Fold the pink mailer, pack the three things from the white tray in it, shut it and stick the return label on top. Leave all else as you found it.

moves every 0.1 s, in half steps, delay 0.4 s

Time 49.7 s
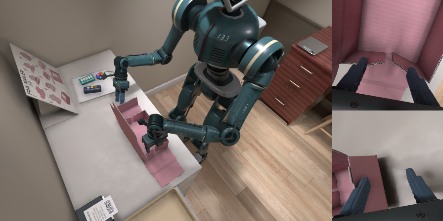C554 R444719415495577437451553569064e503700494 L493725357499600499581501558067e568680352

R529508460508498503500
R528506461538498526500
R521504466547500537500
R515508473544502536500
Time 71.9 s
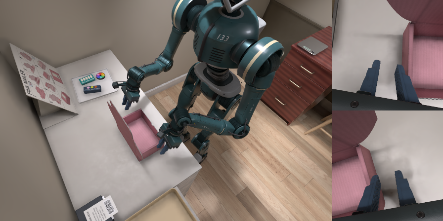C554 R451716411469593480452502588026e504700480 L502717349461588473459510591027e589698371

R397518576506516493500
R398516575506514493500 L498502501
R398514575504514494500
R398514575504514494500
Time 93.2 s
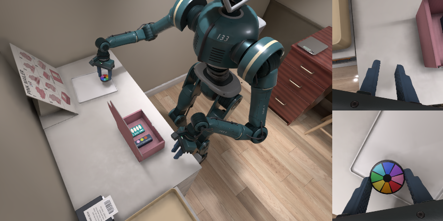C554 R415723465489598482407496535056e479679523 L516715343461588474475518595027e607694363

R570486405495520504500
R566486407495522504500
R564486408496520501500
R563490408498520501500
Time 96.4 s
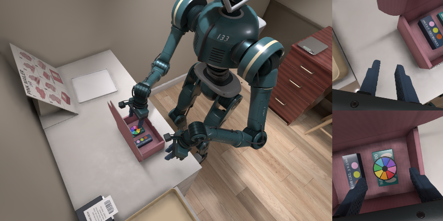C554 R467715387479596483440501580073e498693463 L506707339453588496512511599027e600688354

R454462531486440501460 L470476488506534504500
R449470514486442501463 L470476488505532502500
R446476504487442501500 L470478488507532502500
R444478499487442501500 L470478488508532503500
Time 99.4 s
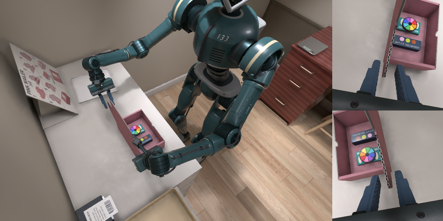C554 R437699397532582452417500445026e468675478 L479701337468582547583500556027e563668344

hold
hold
hold
hold
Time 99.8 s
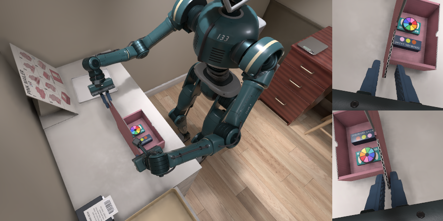C554 R437699397532582452417500445006e469675478 L479701337468582547583500556027e563668344

hold
hold
hold
hold
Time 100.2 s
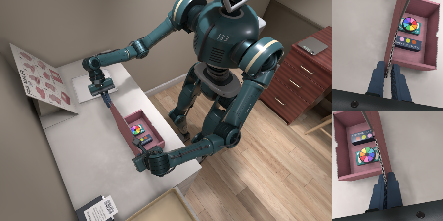C554 R437699397532582452417500445002e469675478 L479701337468582547583500556008e563668344

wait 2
Le505492491
Le509486484
hold
Re490492508
R498498501e482482520
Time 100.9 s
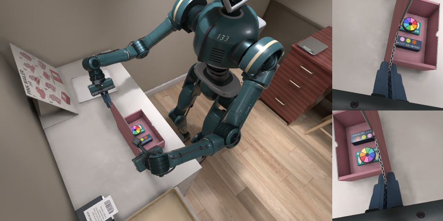C554 R437699397532582452417500445002e469675478 L479701337468582547583500556002e563668344

Re477478524
Re479476523 Le504494494
R506500504499518503500 L506500504498482501500
R517500510496544506500e514528568 L518502512497456503500
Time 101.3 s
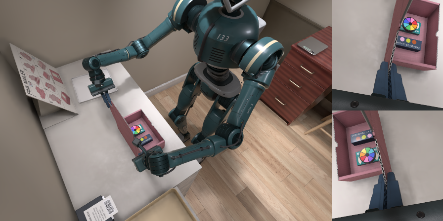C554 R437699397532582452417500444002e468675478 L479701337468582548583500556002e564666342

R527500513495558509500 L525504520496444506500
R528500510494554507500 L521504522497446508500
R524502507494548507500 L516506519498450507500
R524504506492546507500 L514506520498454507500
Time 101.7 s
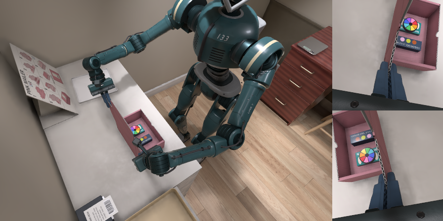C554 R438699397529582450414499449002e465672484 L479701337465582546580501560002e567667341

R524504506492546507500 L515508522497454510500
R524504501490544506500 L513510523497454510500e542538535
R526506500490546506500 L511510522500454511500e532540543
R526506500490546506500 L509512522500456511500
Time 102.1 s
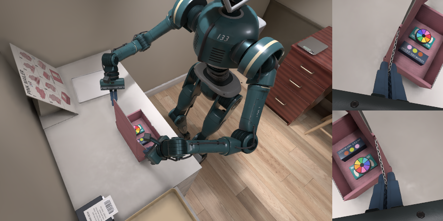C554 R443699400503580440401494486002e471680498 L484701341445580526550507586002e584678343

R527508498487544505500 L507512523501456513500
R526510496485544506500 L505514524501454514500
R526510494485544506500 L505516524501456514500
R526512494485544506500 L503516525501456514500
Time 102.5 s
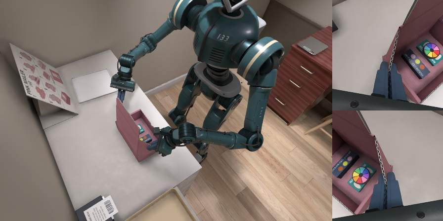C554 R449700400478575437403489521002e480687503 L487702346433574504517510598002e594686350

R527514492479548506500 L503520529502452521500
R532520489471554509500 L503526533503444529500
R536526492466550518500 L506532532498448538500
R534532499465532525500e591514513 L512538525490466540500
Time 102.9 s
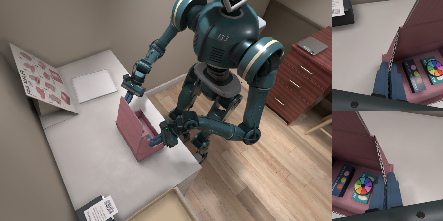C554 R454702400454566441417490554002e494696501 L488704351427566480482510598002e598695364

R526534507472508533500e555502541 L515540516480488536500e554500571
R517536510483490539500 L516540507471506531500e559494530
R513534512490484539520 L516536502468514523500e546492529
R509522507494488524500 L510526504477512511500e523496530
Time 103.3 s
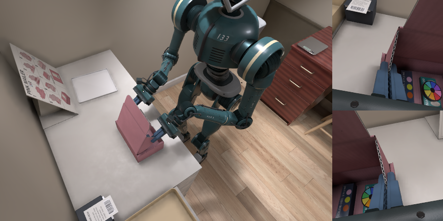C554 R460706399428549452444500583002e516703495 L489707357428549452444500583002e600703390

R505508502 L504516505e505498517
hold
hold
Re486500503
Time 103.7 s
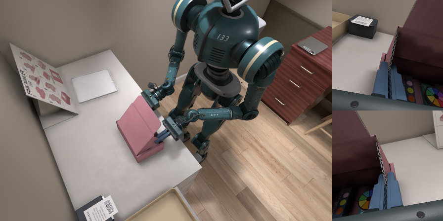C554 R463713401419521445444499583004e523703505 L493714359418520446445500583002e611703401

Re468498506
R501498504e461494509
R531488524503498501500e487490531
R560478549510496503526e504486554
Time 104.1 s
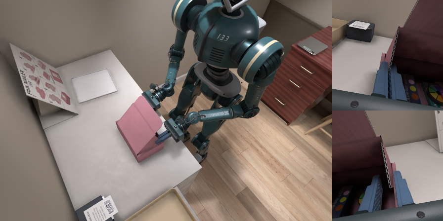C554 R464714401419517444442497582022e523702507 L493715359417517447447503585002e612702403

R553466552528492506500e494484554
R520456539549486509500e468484534
R494450524560482511500e448486510
R483446517565478513500e434488490
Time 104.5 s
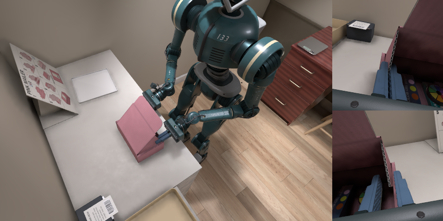C554 R466713403420518443442496581022e518701510 L493715359417517447447503585002e612702403

R480448508566476515500e425488474
R479450502566474515500e420488456
R476452494563470514500
R474452489563468514500
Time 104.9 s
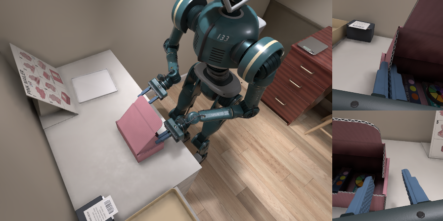C554 R473704412424531443435469570048e512698518 L493715359417516447447503585002e612703403

R471454481562466514500
R471454475561462512500
R476460467556462510500
R485464457549466509500
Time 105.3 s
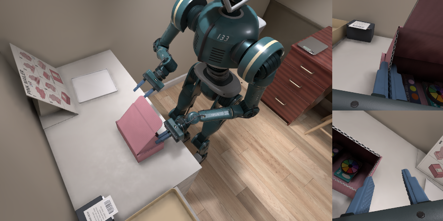C554 R469694413431551448430436532048e496695510 L493715359417516447447503585002e612703404

R509476441534476504500
R533488427522486500500
R550498415510494498500
R559502410506498498500
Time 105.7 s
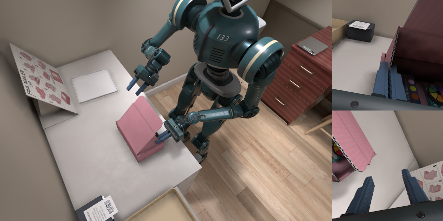C554 R464684408438565456435426482048e479688494 L493715359417516447447503585002e612703404

R563504410503500497500
R562504413500500496500
R540502443
hold
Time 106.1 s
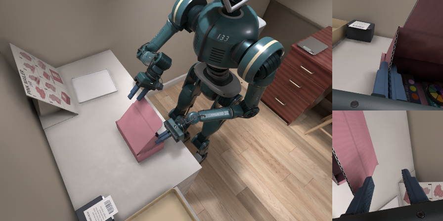C554 R469681393442572462440431460048e477683473 L493715359417516447447503585002e612703404

R500500500
hold
hold
hold
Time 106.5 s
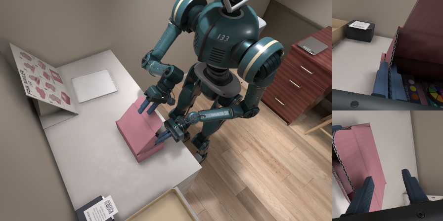C554 R481681376444574463438433459048e485681455 L493715359417516447447503585002e612703404

hold
R497502499
hold
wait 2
R507516508503500497500
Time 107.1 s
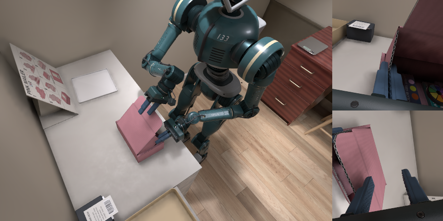C554 R481681376444574463438433459048e485681455 L493715359417516447447503585002e612703404

R516534513506498493500
R515542511508498488500
R509540505512500482500
R503546501515500479500
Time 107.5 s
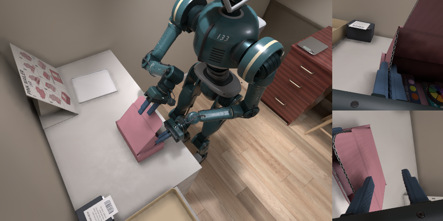C554 R481682376444574463438433459048e485681456 L493715359417516447447503585002e612703404

R497548497512500482500
R491544495
R490538496498500505500
R492536497493500514500
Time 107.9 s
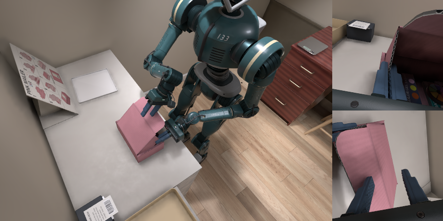C554 R484689379453582468432443454048e487683457 L493716359417516447447503585002e612703404

R497532499490500517500
R501524502492500512500 L501500502
R501510504
R504476505503500497500
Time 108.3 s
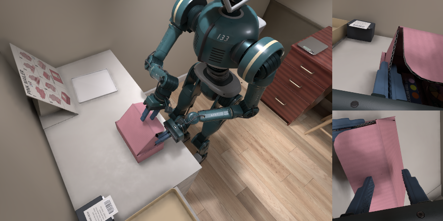C554 R483697378456584470430446452048e488685458 L493716359417517447446503584002e612703404

R507450506508500493500 L500500500502500499516
R503458503
hold
R502498499
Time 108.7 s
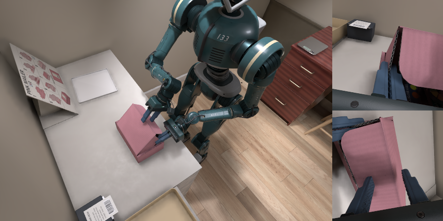C554 R484699378451580466433440455048e488687462 L493716359417517447446503584002e612703404

L506498504
L538492519501500497500e542490498
R500500500 L566486532504500494482e574480479
L563490512515500483500e565478431
